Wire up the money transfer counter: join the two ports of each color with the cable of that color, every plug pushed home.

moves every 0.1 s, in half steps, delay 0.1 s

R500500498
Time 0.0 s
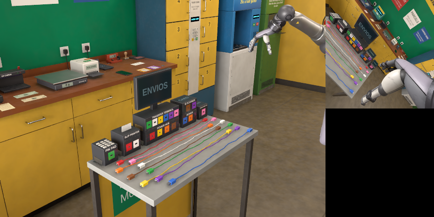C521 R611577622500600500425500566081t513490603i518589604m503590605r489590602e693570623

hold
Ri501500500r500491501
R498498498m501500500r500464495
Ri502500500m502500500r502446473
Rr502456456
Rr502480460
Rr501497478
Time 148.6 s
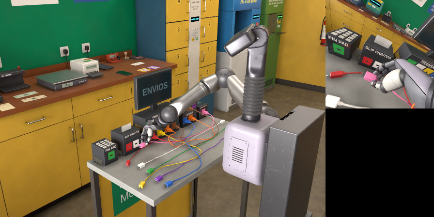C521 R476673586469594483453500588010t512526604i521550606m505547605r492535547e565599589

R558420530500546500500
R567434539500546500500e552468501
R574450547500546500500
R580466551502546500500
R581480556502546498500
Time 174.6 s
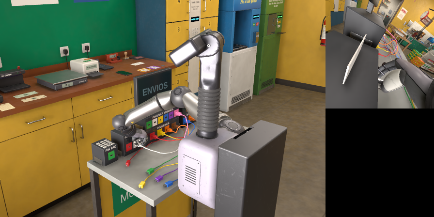C521 R467681594493595531592495538010t508531603i521553606m505553606r492536547e514611560

R497496504503474505500
R508498499507464509500
R515498496511460512500
R511498493509470509500
hold
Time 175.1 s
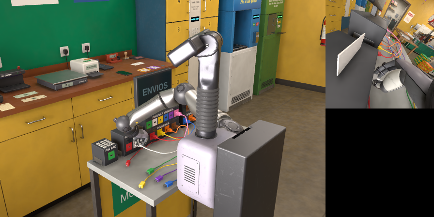C521 R468681593485594531585496552010t511529604i521552606m506551606r492536547e520607562

R503496496
Rt502512496i498491497m499492497
hold
Rt502514496i498490497
Rt502513496i498491497m499494497
Rt501505499i499498499m499500499r500499503
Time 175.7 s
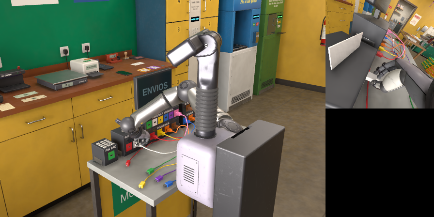C521 R468681593481593532581497558011t512527604i521551606m506549605r492536547e522605563

R501496496t501497500i499505500m500507500r500498506
Rt500494500i500507499m500509500r500499505
Rt500493500i499507499m500509500r500499505
R503494496t500495500i500504500m500505500
R505486493t500498500
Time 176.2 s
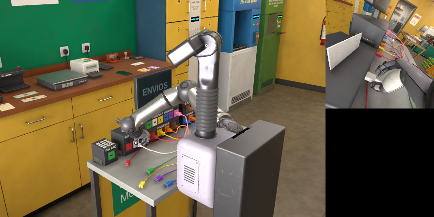C521 R469681593481593532581497558026t512520604i520559605m505559605r492534554e523605562

R510476489r500500501
R511470477500496500500i500499500
R511468461500486500500
R508474455500476500500
R505482460500464500500
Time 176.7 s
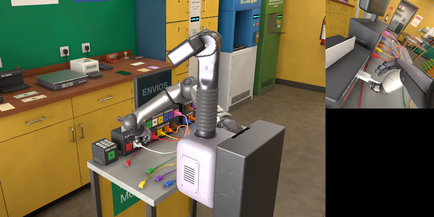C521 R470676589479593531579497562027t512520604i520559605m505559605r492534555e525601562

R504490472500458500500e539484507
R503494480498454500500e543490510
R500494484498454500500e543492510
R500494484500452498500
R500494486500452498500
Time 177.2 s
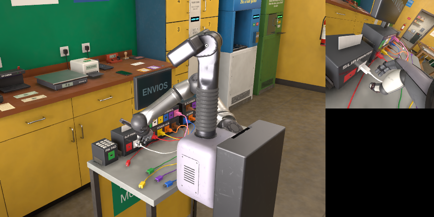C521 R471674584471593523556497583026t512520604i520558605m505559605r492534555e533597564

R498494486500452498500
R496494485500454500500
R496496485500454500500
R496496485500454500500
R494496485498452500500
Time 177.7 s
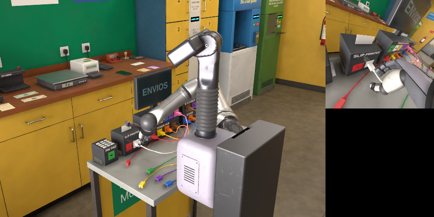C521 R470673581465593512524497597026t512520604i520558605m505559605r492534555e542596565

R492496485498452500500
R492498487500452498500
R490498486500454498500
R489498488500454500500
R487500488500454500500
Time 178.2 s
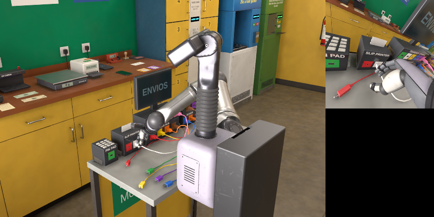C521 R468673577465593497486498599026t512520604i520558605m505559605r492534555e552596566

R487500490500452500500e533514507
R487500490500452500500
R487500490498452500500
R487502492498454500500
R485502492500454498500
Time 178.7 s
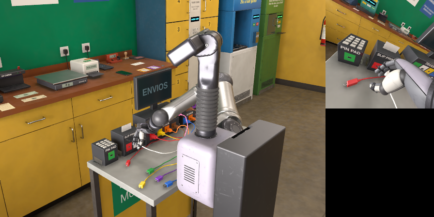C521 R466673575468594485453498588026t512520604i520558605m505559605r492534555e558598567

R485504492500454498500
R483502492500452498500
R483502492498452500500e477476489
R485502494498452500500e469474488
R482502496500454500500e478496497
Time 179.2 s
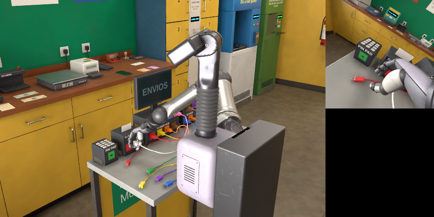C521 R463675574476594475428500569026t512520604i520558605m505559605r492534555e555595565

R480502497502454500500e500536518
R480502495502454500500e518574533
R485502494500452500500e521588535
R489502494498460500500
R495500495500474500500
